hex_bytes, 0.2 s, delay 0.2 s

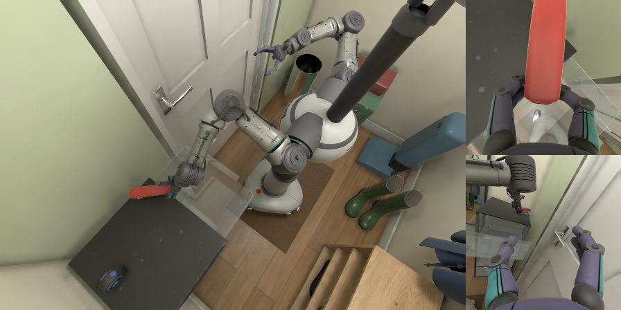R 110 557 570, -80 3 -61, -53 -51 68, 66, tips 0 -38 98, 8 39 98, -8 39 98. L -215 729 170, -57 81 -8, -15 -1 99, 22, tips 0 16 95, 8 -17 97, -8 -17 96. Camera 1708, 1 92 38, 100 -1 0

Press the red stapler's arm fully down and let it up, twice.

76979795D81B83767E11E80080180D80080080080080080077486E71D6E87FC98EEBA800800800800800800800800800
